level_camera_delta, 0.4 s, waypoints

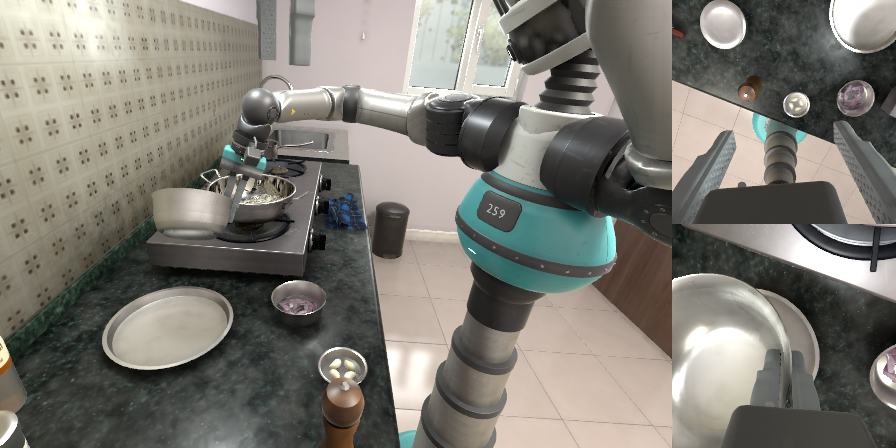R -203 321 666, -30 95 -12, 93 32 18, 6. L -51 2 376, 0 100 0, -46 0 89, 80. Camera 529, 3 44 90, 100 -8 0

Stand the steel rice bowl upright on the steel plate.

R473562454541474514494 L500500500
